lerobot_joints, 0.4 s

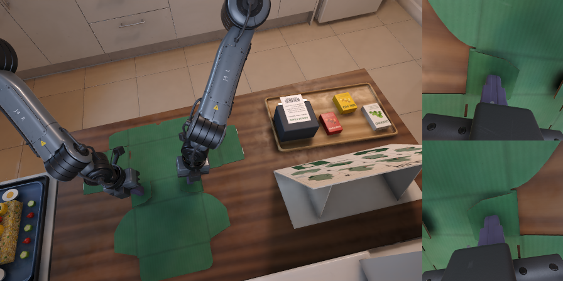R joints 50 9 -87 40 -50 -9 109, 505 -65 806, 2 24 -97, 6 -97 -23, 0. L joints 49 17 -87 51 -48 -12 116, 496 105 806, 5 -23 -97, 4 -97 24, 0. Torso joints 612. Base. Camera 806 183 1594, -49 2 -87, 16 98 -7
{"right_j1.pos": 50.2, "right_j2.pos": 8.5, "right_j3.pos": -86.8, "right_j4.pos": 40.2, "right_j5.pos": -49.8, "right_j6.pos": -9.5, "right_j7.pos": 108.9, "right_grip.pos": 0, "left_j1.pos": 48.9, "left_j2.pos": 17.2, "left_j3.pos": -86.7, "left_j4.pos": 51.1, "left_j5.pos": -47.7, "left_j6.pos": -12.0, "left_j7.pos": 115.8, "left_grip.pos": 0, "t1.pos": 611.7, "forward.pos": 0.0, "left.pos": 0.0, "turn_left.pos": 0.0}

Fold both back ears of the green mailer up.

{"right_j1.pos": 53.5, "right_j2.pos": 19.8, "right_j3.pos": -84.2, "right_j4.pos": 65.0, "right_j5.pos": -58.6, "right_j6.pos": -18.2, "right_j7.pos": 121.4, "right_grip.pos": 0, "left_j1.pos": 52.3, "left_j2.pos": 26.8, "left_j3.pos": -84.5, "left_j4.pos": 72.2, "left_j5.pos": -56.5, "left_j6.pos": -19.2, "left_j7.pos": 126.9, "left_grip.pos": 0, "t1.pos": 611.5, "forward.pos": 0.0, "left.pos": 0.0, "turn_left.pos": 0.0}
